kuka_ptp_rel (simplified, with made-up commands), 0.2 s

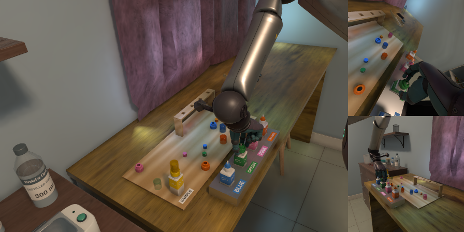R joints 19 71 54 114 94 -87 -2, 402 47 102, 0 0 -100, -2 -100 0, 36, tips 14 21 125, 24 72 125, 7 72 125, -10 41 66, -22 39 59. Torso joints 762. Base. Camera 157 647 635, 54 -65 -54, -81 -59 -9

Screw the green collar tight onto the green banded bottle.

PTP_REL {A1 1.20, A2 -2.92, A3 -2.89, A4 8.13, A5 -14.75, A6 5.81, A7 -10.53}
GRIP(36.6)
